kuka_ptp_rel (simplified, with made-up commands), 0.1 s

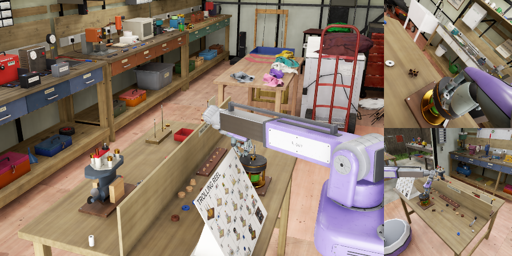R joints 35 84 237 -38 -110 120, 509 -466 142, -15 -3 -99, -93 -34 15, 8, tips 14 36 121, 24 58 122, 6 60 123, -8 29 64, -17 31 56. Torso joints 701. Base. Camera 124 1181 907, 33 -87 -36, -94 -35 0

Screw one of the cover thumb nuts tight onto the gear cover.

PTP_REL {A1 -0.43, A2 -0.03, A3 -14.7, A4 -1.85, A5 4.19, A6 -6.82}
GRIP(9.7)
